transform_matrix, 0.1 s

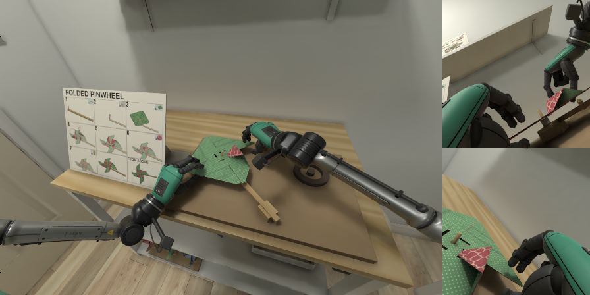R 642 83 75, 38 34 -86, 64 57 52, 30, tips 15 25 125, 24 69 126, 7 69 126, -10 40 66, -22 39 60. L 504 223 60, 85 -34 -41, -38 15 -91, 21, tips 15 -28 124, 23 -64 126, 6 -65 125, -10 -40 66, -22 -39 59. Base. Head 17 26. Camera 198 27 439, 72 26 -64, 28 -96 -7
right matrix: -0.665 0.640 0.385 0.642 0.747 0.569 0.344 0.083 0.001 0.516 -0.856 0.075; gripper: 0.030; thumb: 0.015 0.025 0.125; index: 0.024 0.069 0.126; middle: 0.007 0.069 0.126; ring: -0.010 0.040 0.066; little: -0.022 0.039 0.060
left matrix: -0.366 -0.379 0.850 0.504 -0.931 0.146 -0.336 0.223 0.004 -0.914 -0.406 0.060; gripper: 0.021; thumb: 0.015 -0.028 0.124; index: 0.023 -0.064 0.126; middle: 0.006 -0.065 0.125; ring: -0.010 -0.040 0.066; little: -0.022 -0.039 0.059
base: 0.000 0.000 0.000
head: 0.297 0.454

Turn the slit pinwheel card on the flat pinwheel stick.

right matrix: -0.666 0.601 0.443 0.596 0.746 0.532 0.401 0.058 0.005 0.597 -0.802 0.082; gripper: 0.034; thumb: 0.015 0.022 0.125; index: 0.024 0.072 0.126; middle: 0.006 0.072 0.126; ring: -0.010 0.040 0.065; little: -0.021 0.039 0.060
left matrix: -0.366 -0.379 0.850 0.504 -0.931 0.146 -0.335 0.222 0.003 -0.914 -0.406 0.060; gripper: 0.013; thumb: 0.015 -0.032 0.124; index: 0.023 -0.058 0.126; middle: 0.006 -0.060 0.125; ring: -0.010 -0.040 0.065; little: -0.021 -0.039 0.059
